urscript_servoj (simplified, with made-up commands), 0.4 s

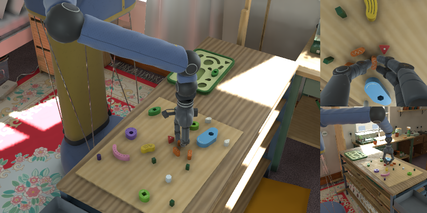R joints 96 41 -118 94 -66 3 8, 794 -309 37, -1 0 -100, -70 72 1, 11, tips 0 -16 176, 15 17 178, -15 17 178. Torso joints 794. Base. Camera 1455 -1329 1185, -47 62 -63, 79 61 1
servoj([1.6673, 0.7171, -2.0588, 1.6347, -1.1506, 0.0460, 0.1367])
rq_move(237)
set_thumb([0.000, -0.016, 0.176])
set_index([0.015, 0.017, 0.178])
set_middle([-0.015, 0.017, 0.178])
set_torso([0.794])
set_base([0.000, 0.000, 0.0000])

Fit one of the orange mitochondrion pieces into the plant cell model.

servoj([1.6773, 0.7186, -2.0592, 1.6396, -1.1561, 0.0516, 0.1393])
rq_move(255)
set_thumb([0.000, -0.008, 0.174])
set_index([0.015, 0.011, 0.175])
set_middle([-0.015, 0.010, 0.176])
set_torso([0.795])
